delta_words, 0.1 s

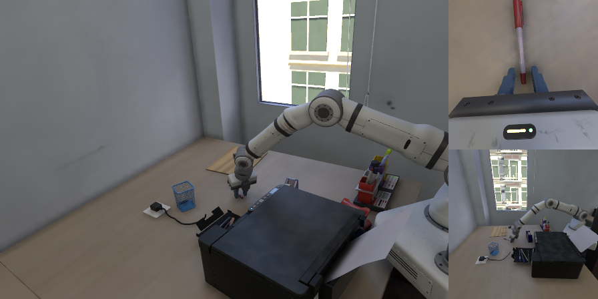R -3 770 1182, -13 94 33, 93 0 36, 29. Base. Camera 785, -4 43 90, 100 9 0

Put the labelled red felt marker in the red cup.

R down 1 tipaway 0 close 23 B500500500
